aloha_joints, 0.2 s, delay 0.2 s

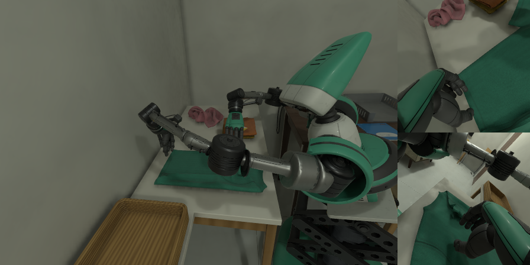R joints 114 32 -74 104 124 -68 -39, 440 67 86, -7 18 -98, -34 92 19, 31, tips 15 24 124, 21 70 125, 4 70 126, -12 71 122, -28 73 109. L joints 130 29 -99 42 122 -86 -56, 708 221 75, -7 18 -98, -32 93 19, 36, tips 15 -22 124, 21 -72 125, 4 -73 125, -12 -73 121, -27 -75 110. Torso joints 67. Base. Camera 193 757 553, 48 -74 -48, -86 -50 -9
[2.261, 0.500, -1.723, 0.739, 2.133, -1.498, -0.976, 0.37, 0.015, -0.022, 0.124, 0.021, -0.072, 0.125, 0.004, -0.073, 0.125, -0.012, -0.073, 0.121, -0.027, -0.075, 0.110, 1.990, 0.557, -1.285, 1.819, 2.168, -1.178, -0.678, 0.32, 0.015, 0.024, 0.124, 0.021, 0.070, 0.125, 0.004, 0.070, 0.126, -0.012, 0.071, 0.122, -0.028, 0.073, 0.109, 0.067, 0.000, 0.000, 0.000]

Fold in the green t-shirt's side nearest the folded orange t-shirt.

[2.213, 0.445, -1.661, 0.714, 2.160, -1.418, -0.958, 0.37, 0.015, -0.022, 0.124, 0.021, -0.072, 0.125, 0.004, -0.073, 0.125, -0.012, -0.073, 0.121, -0.027, -0.075, 0.110, 2.026, 0.636, -1.295, 1.795, 2.169, -1.318, -0.736, 0.32, 0.015, 0.025, 0.124, 0.021, 0.070, 0.125, 0.004, 0.070, 0.126, -0.012, 0.071, 0.122, -0.028, 0.073, 0.109, 0.067, 0.000, 0.000, 0.000]
